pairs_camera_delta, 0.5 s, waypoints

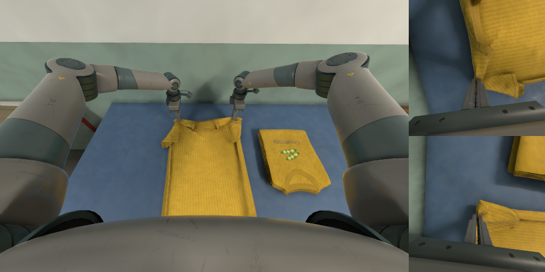R 185 -117 858, 0 56 83, 0 83 -56, 5. L -157 -107 851, 0 56 83, 0 83 -56, 4. Base. Head 0 56. Camera 717, 0 -55 -83

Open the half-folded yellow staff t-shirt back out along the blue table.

R: position x=+8 y=-2 z=+42 rotation rx=+0.5 ry=+0.1 rz=+0.0 grip=-5 | L: position x=+8 y=-1 z=+41 rotation rx=+0.4 ry=+0.0 rz=+0.0 grip=-4 | base forward=+0 left=+0 turn_left=+0.0 | head pan=+0.1 tilt=+0.0
